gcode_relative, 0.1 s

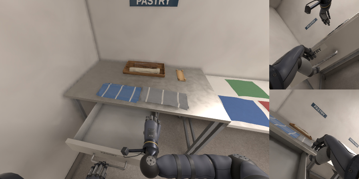R 463 5 930, 69 1 -72, 72 2 69, 24, tips 15 27 124, 21 66 125, 4 67 125, -13 67 121, -28 68 110. L 244 194 780, 77 -1 -64, -64 2 -77, 36, tips 15 -21 124, 21 -72 126, 4 -72 125, -13 -73 122, -28 -75 109. Base. Head 11 40. Camera 134 17 1450, 75 15 -64, 20 -98 0

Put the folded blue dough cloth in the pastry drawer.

T1 G91 G1 X2.6 Y0.0 Z0.9 A0.0 B0.2 C0.0 S32.7
T1 M100 (thumb) 0.0 -5.6 0.0
T1 M100 (index) 0.0 5.4 0.0
T1 M100 (middle) 0.0 5.5 0.0
T1 M100 (ring) 0.0 5.5 0.0
T1 M100 (little) 0.0 5.9 0.0
T2 G91 G1 X0.8 Y0.7 Z9.4 A0.0 B0.3 C0.0 S43.0
T2 M100 (thumb) -0.1 5.6 0.1
T2 M100 (index) 0.0 -5.5 0.0
T2 M100 (middle) 0.0 -5.5 0.0
T2 M100 (ring) 0.0 -5.0 0.0
T2 M100 (little) 0.0 -4.4 0.0
